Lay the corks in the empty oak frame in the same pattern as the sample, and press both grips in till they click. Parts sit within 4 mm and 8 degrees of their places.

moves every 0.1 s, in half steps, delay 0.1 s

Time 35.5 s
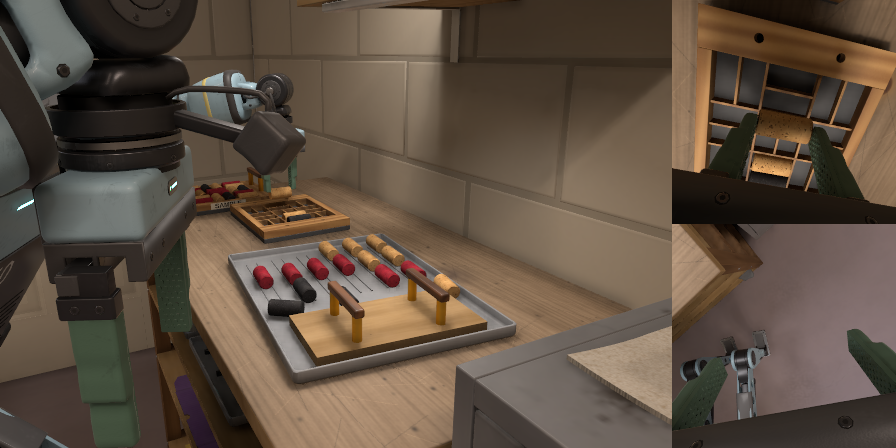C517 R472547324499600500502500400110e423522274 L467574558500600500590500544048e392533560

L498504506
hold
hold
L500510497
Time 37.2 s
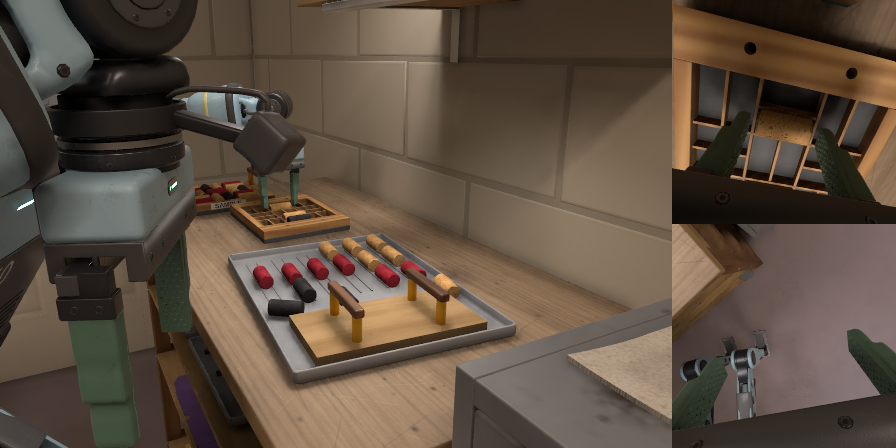C517 R472547324499600500502500400110e423522274 L467583559500600500590500544060e390534560

L500496500
L501480496
L502464487
L507460456500504500500
L510466424500510500500
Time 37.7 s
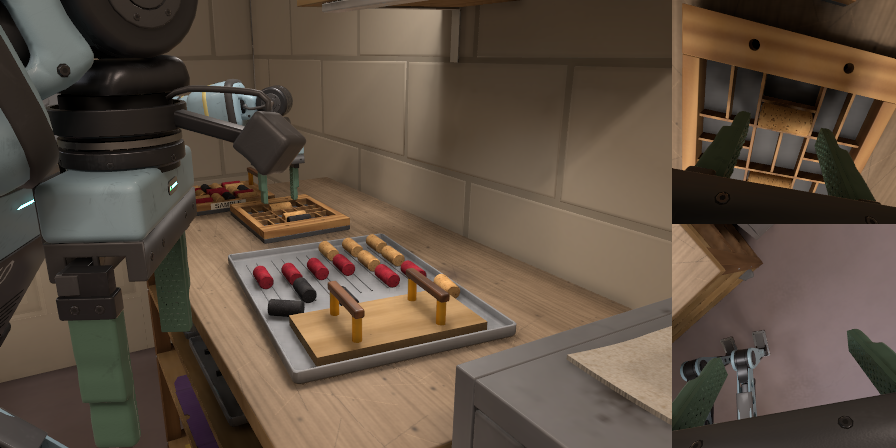C517 R472547324499600500502500400110e423522274 L467578557500600500590500544060e391533560

L511478402500514500500
L511488395500516500500
L514494392500516500500
L512500393499516502500
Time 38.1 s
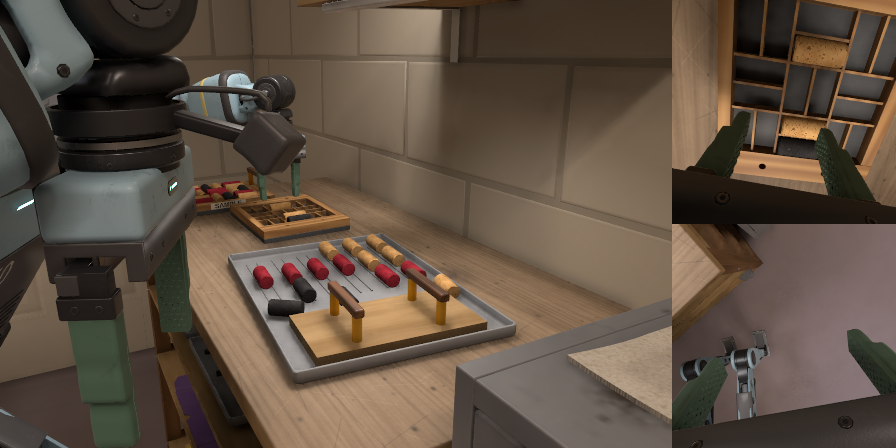C517 R472547324499600500502500400110e423522274 L470574536500600501594499534060e398530559

Re499500502 L512502390497518500500e554476490
L512500393497516500500
L512498393498516499500
L512502393500518500500
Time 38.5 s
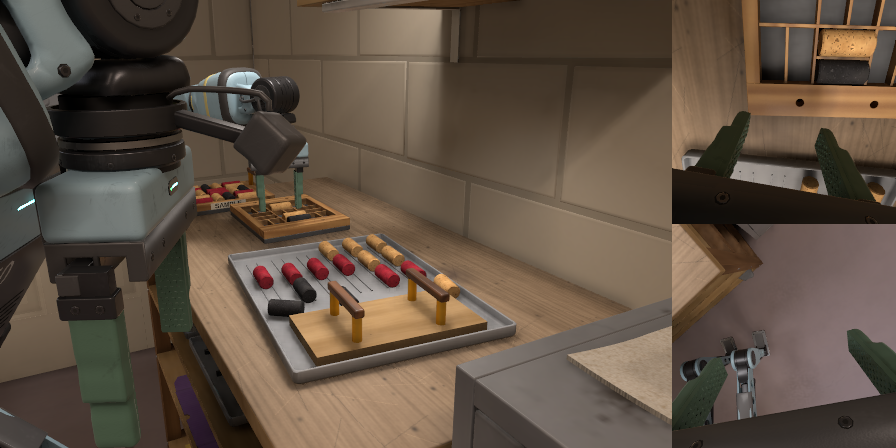C517 R472547324499600500502500400110e423521274 L472574515500600500597500524060e408527558

L512500393500518500500
L514500392497518500500e582474461
L512500393497516500500e579468455
L512500393500516500500
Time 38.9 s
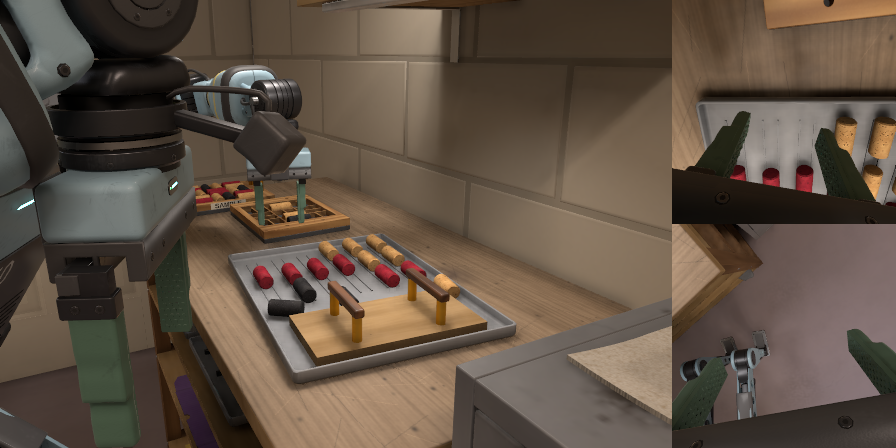C517 R472546324499600500502500400110e423521274 L475574489500600500600500509060e429520548

L512500393500518500500
L512498393497518500500
L511500395498516499500
L511500392498516499500e571484421
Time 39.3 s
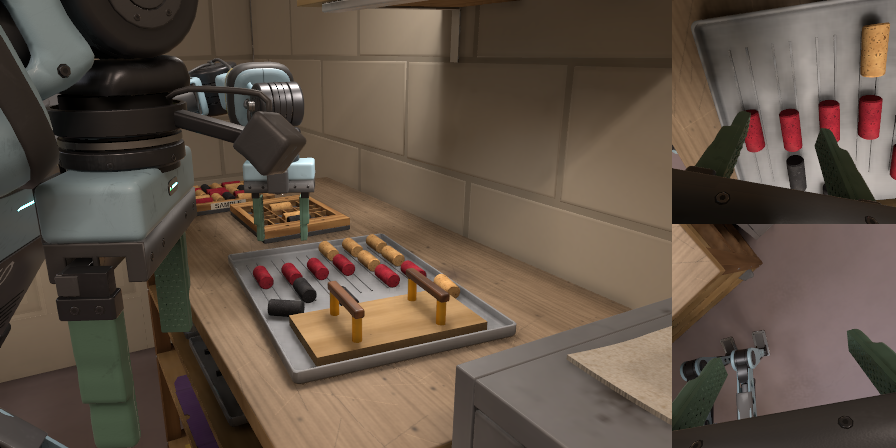C517 R472547324499600500502500400110e423522274 L478574466500600500600500497060e447516534

L512502393500518500500e566482414
L513502399500516500500e558490416
L511506409500512500500e547498423
L509506423498508499500e537500431
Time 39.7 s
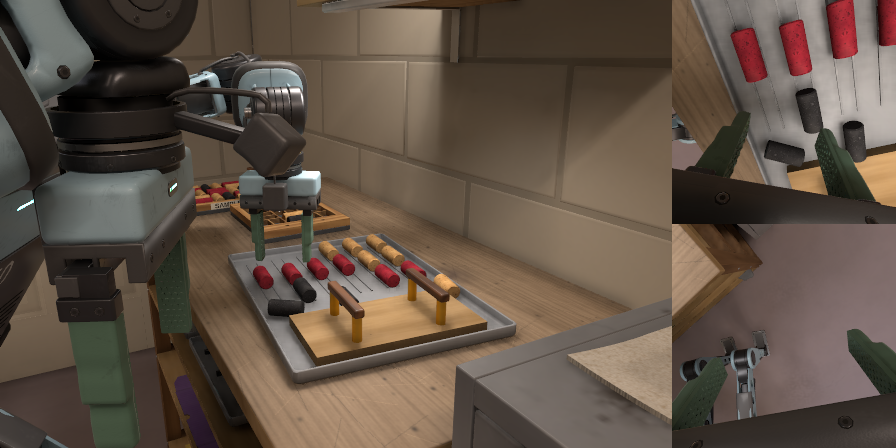C517 R472547324499600500502500400110e423522274 L480574444500600501599500485060e460514515

L507510446e524502453
L504510466498502499500
L500508486
hold
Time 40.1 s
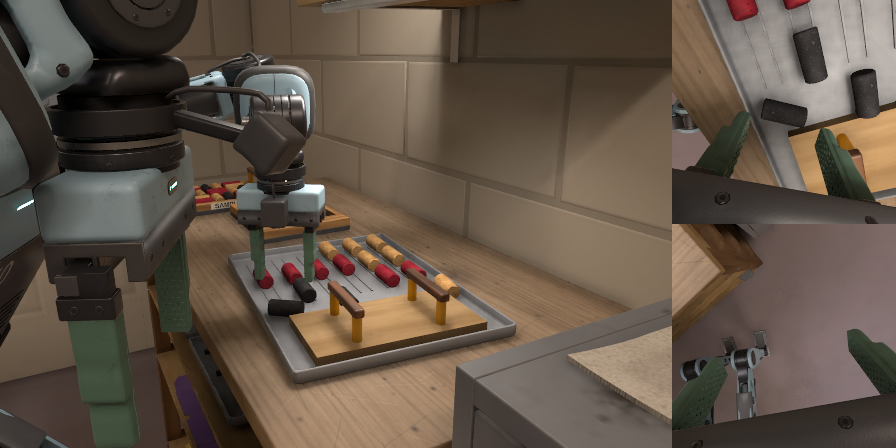C517 R472547324499600500502500400110e423522274 L481576433500600500598500482060e464514508

L500500500
hold
L502502501
L502512501
L499524502500502500500
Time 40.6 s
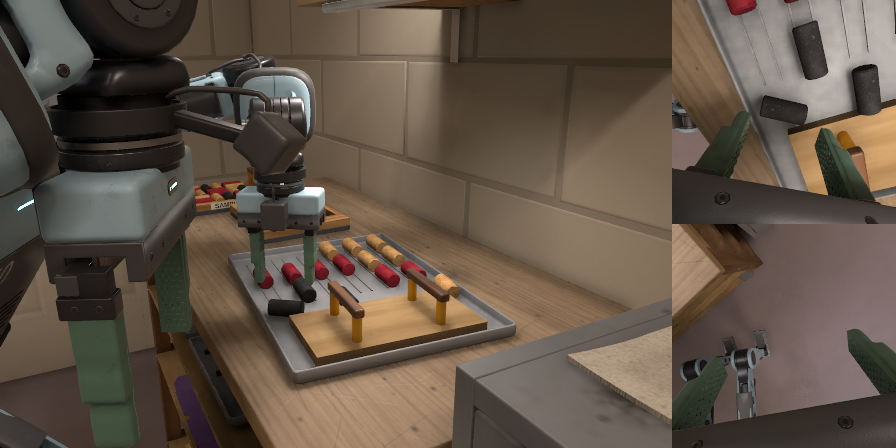C517 R472547324499600500502500400110e423521274 L482577433501600500598499482060e464514508

L499532502
L499534502
L500530500
L500520500
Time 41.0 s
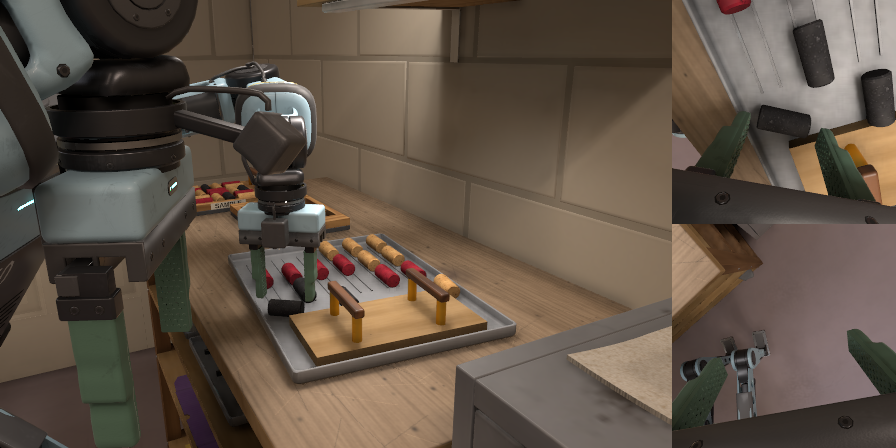C517 R472547324499600500502500400110e423522274 L481584433500600500598500481060e465519508

L500510500
hold
hold
hold
L500500500500502500484
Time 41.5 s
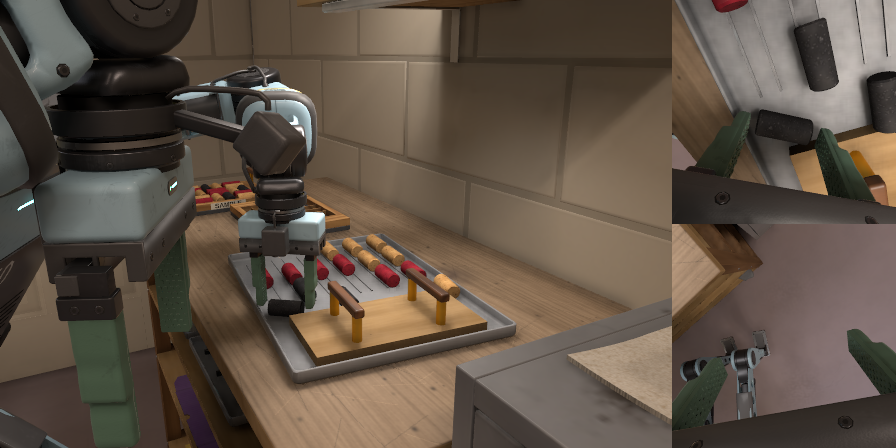C517 R472547324499600500502500400110e423521274 L481585433500600500598500481060e465519508

hold
hold
hold
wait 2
L500488500
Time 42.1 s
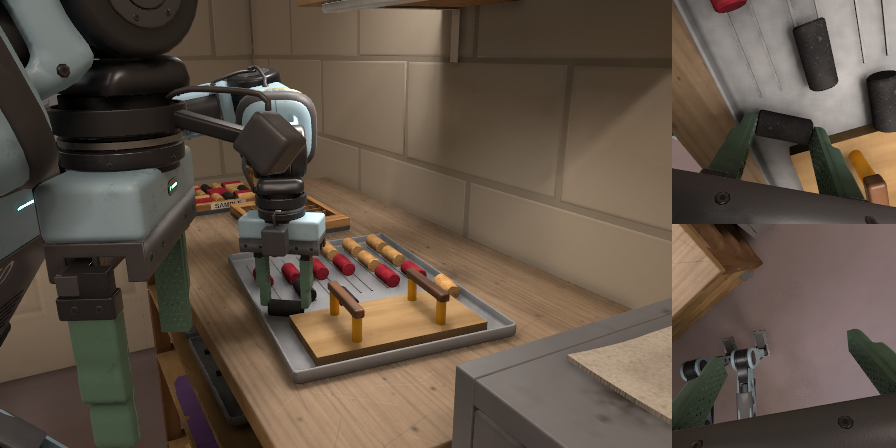C517 R472547324499600500502500400110e423521274 L481585433500600500598500480048e465519508

L500470500
L497454518500498500500
L495446545500496500500e473470545
L491454575499492502500e460476567
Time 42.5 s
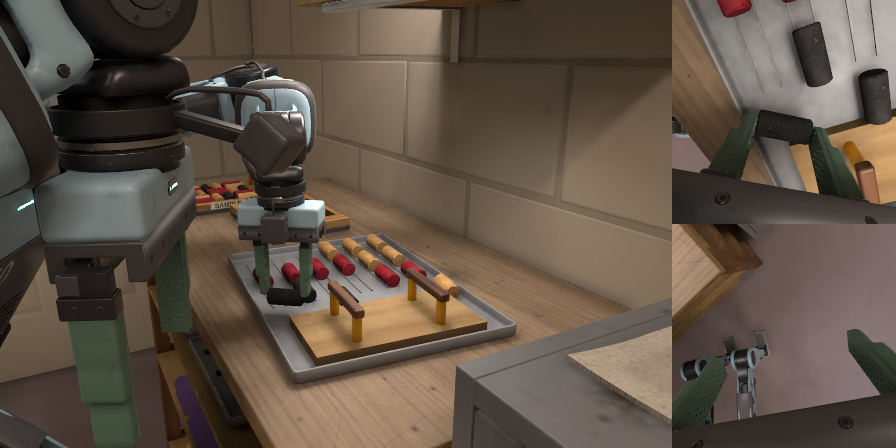C517 R472547324499600500502500400110e423521274 L481580435501600500598499481048e464517510

L490470593500488503500e450488580
L487486601502484501500e443502587
L486494606502484501500e437510585
L485498607500484500500e429514582
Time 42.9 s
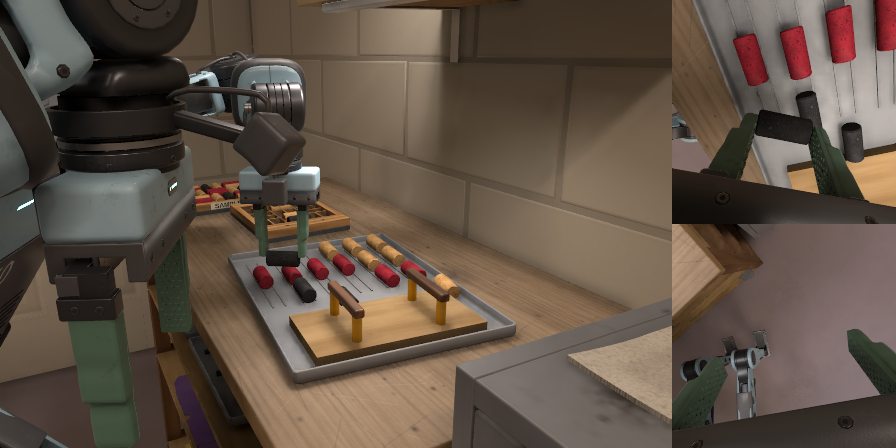C517 R472547324499600500502500400110e423521274 L479572456500600500600500491048e449515531

L487500604500484500500e426512573
L486500606503484500500
L486498606502484501500
L487500604500484500500
